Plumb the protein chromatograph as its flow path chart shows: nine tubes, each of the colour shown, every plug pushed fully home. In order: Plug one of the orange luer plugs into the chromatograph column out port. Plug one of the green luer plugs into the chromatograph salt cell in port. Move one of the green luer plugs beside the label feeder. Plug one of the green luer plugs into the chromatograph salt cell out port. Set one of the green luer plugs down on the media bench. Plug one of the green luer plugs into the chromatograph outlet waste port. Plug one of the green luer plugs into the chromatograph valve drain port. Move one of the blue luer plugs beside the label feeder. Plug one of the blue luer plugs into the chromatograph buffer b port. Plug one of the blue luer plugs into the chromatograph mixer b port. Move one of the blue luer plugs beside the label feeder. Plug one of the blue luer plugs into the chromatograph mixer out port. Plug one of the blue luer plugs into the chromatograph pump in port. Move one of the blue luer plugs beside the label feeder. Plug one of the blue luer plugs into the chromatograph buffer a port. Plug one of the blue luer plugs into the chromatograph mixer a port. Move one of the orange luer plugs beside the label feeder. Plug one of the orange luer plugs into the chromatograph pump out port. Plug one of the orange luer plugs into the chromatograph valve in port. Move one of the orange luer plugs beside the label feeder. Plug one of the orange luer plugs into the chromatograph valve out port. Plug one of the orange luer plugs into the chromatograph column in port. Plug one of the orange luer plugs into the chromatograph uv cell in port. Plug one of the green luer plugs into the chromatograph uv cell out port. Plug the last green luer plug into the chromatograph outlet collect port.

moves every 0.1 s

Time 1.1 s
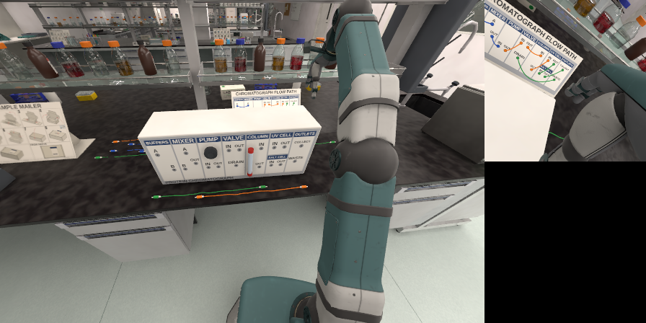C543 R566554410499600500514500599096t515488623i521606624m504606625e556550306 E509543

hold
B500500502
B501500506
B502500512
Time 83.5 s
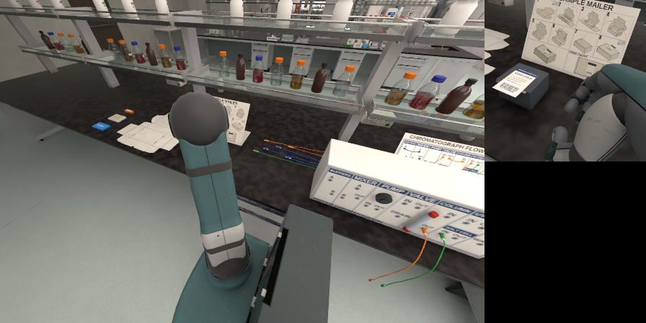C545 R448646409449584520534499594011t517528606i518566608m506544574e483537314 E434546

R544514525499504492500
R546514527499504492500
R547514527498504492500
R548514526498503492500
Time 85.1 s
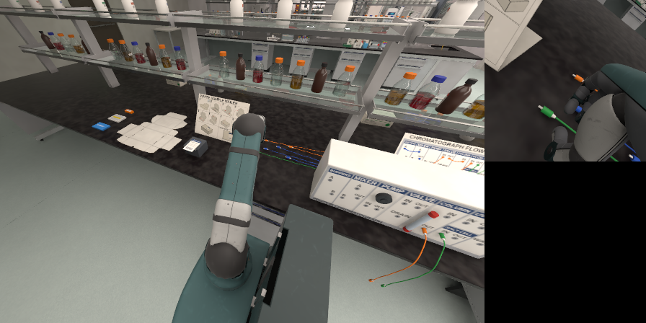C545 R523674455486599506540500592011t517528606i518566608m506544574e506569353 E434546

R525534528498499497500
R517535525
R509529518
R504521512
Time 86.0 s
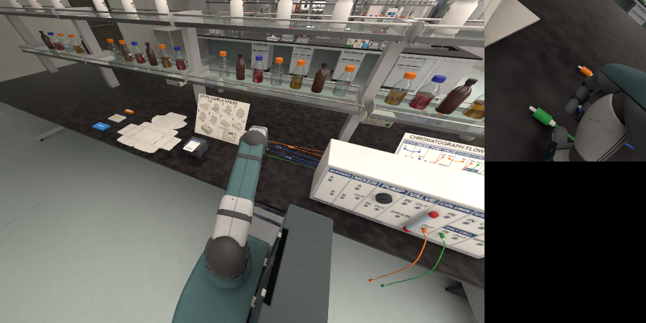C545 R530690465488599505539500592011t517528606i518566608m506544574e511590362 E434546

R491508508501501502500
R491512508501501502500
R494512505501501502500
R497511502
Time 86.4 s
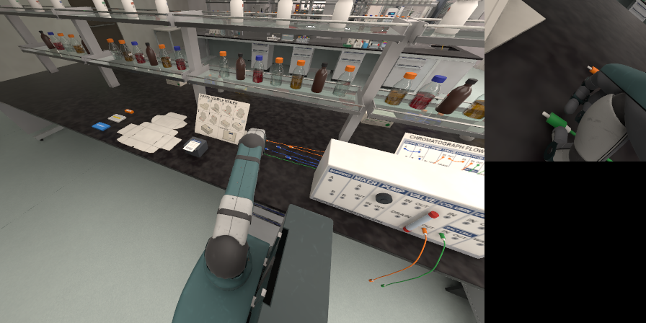C545 R526694468486599506541500591011t517528606i518566608m506544574e510595364 E434546

R499508501t500505500i500495500
R500506500
R500503500i500495500
R500503499500500500500i501495500
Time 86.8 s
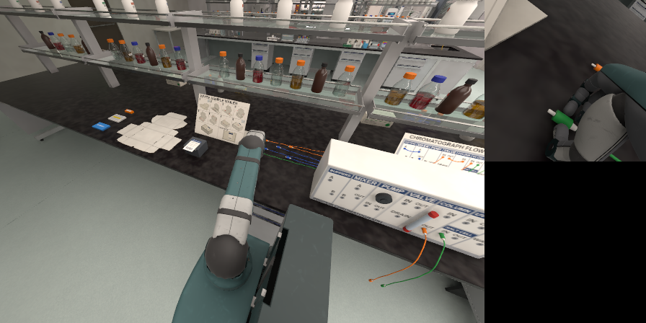C545 R526696468485599507541500591005t518532606i518561608m507544574e509597365 E434546

Ri501495500
Rt500502500i501495500
Rt500501500i499500500
Rt500503498i500497498m500500499
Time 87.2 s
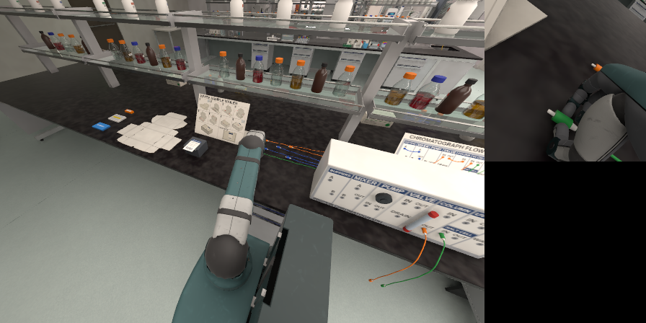C545 R526696468485599507541500591003t518533606i519558608m507544574e510597365 E434546

R500502500t501507497i501494496m500500497
R500499500t501509496i502491495
R500494499m500500497
R500488499t501509496i502490496m500500497
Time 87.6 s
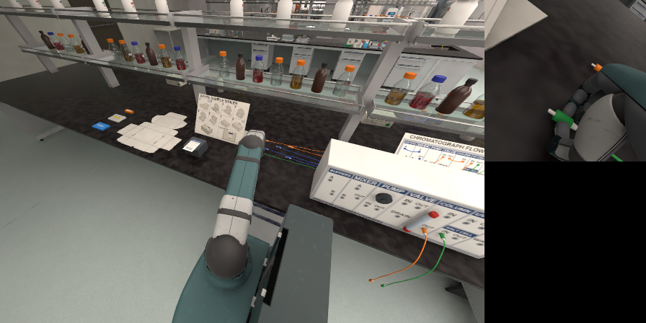C545 R526696468485599506541500591001t518534605i519557607m507544571e509596364 E434546

R500486500t501506498i501493498m500500497
R500485500t500503499i500496499m500500497
R500484500m500500497
R500489500m500500497
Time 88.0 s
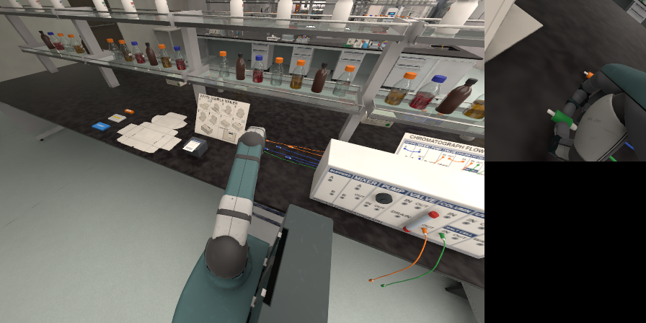C545 R526689468485599507541500591001t518534606i519557608m507544567e509592363 E434546

Rm500500497
hold
Ri501495497m500501498
R500499499t501504498i501494497m500501498
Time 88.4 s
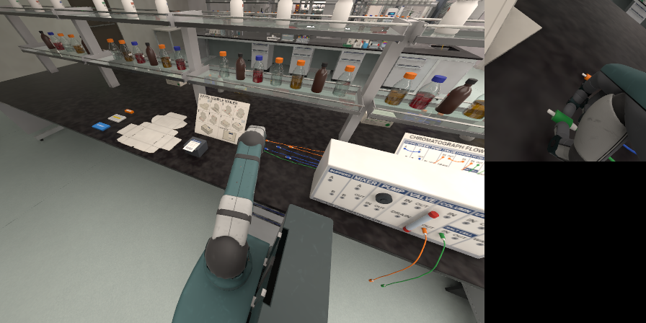C545 R526688468485599506541500591001t518534606i519557608m507544564e509591363 E434546

R500494499501500500500t501507497i502492496
R501489499502500500500
R502484498502500500500t500508496i501491495
R502481498503500499500t501508496
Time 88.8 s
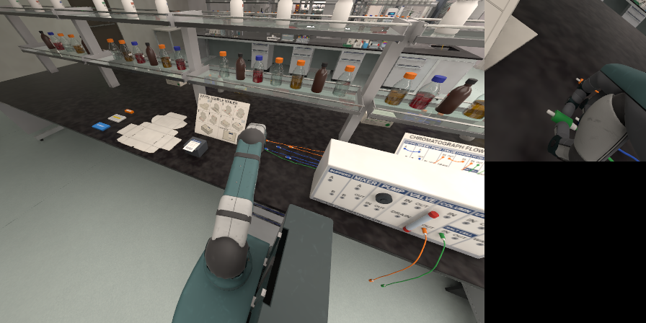C545 R527683468486599509541497591001t518534606i519556608m507545563e509587362 E434546

R502480497503500499500
R502479497503501499500
R502475497504501499500
R502471497505501499500
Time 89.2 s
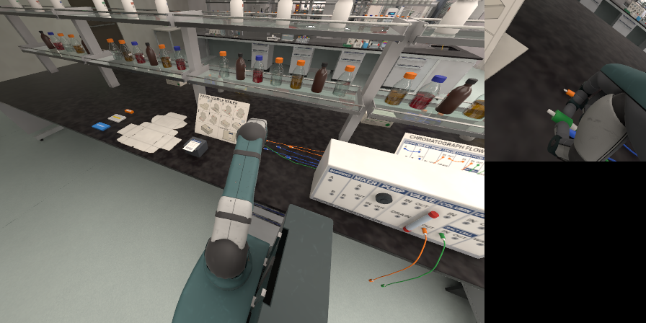C545 R528673467487598515542491590001t518534606i518556608m507545563e509580358 E434546

R502466496505501499500
R502463495505500499500
R502461496506500498500
R502460496506500498500
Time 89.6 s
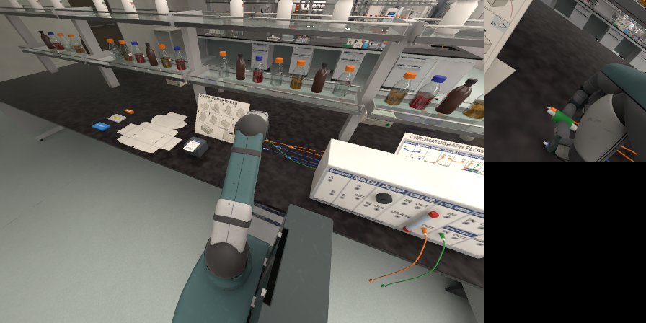C545 R529659465489597523542484589001t518534606i518556608m507545563e508569352 E434546

R502459496506501499500
R501459496506501499500
R500460496506500498500
R500461496506500498500
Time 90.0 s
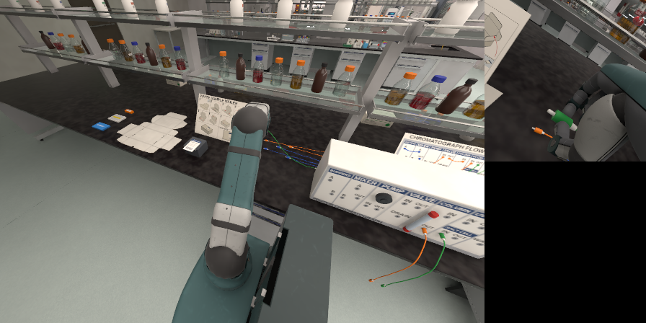C545 R529642464491594532542475587001t518534606i518556608m507545563e507559345 E434546

R500460496505500499500
R499460497505500499500
R498460497505500499500
R498460497505500499500
